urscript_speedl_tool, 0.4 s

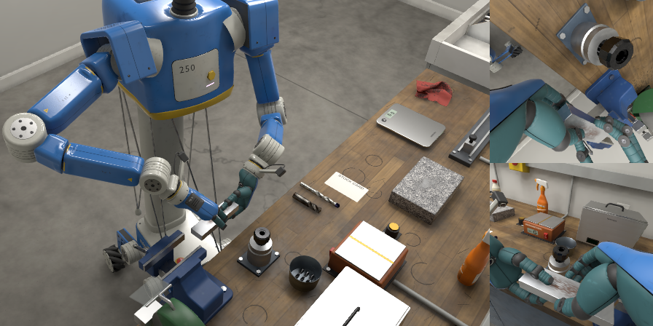R -1 1102 978, 32 86 39, 77 0 -63, 35, tips 14 21 124, 20 71 126, 3 72 126. L 21 1114 1008, -65 -8 -76, 5 -100 6, 14, tips 15 -33 123, 20 -62 125, 4 -63 124. Base. Camera 2127, 5 68 73, 100 -7 0

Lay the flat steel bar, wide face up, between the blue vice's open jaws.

speedl(in_tool([0.000, 0.000, 0.000, 0.00, 0.00, 0.00]), a=5) # right
rq_move(100) # right
set_thumb([0.001, -0.042, 0.003]) # right
set_index([0.001, 0.037, 0.002]) # right
set_middle([0.001, 0.035, 0.002]) # right
speedl(in_tool([0.000, 0.000, 0.000, 0.00, 0.00, 0.00]), a=5) # left
rq_move(255) # left
set_thumb([0.000, 0.000, 0.000]) # left
set_index([0.000, 0.000, 0.000]) # left
set_middle([0.000, 0.000, 0.000]) # left
set_base([0.000, 0.000, 0.000])
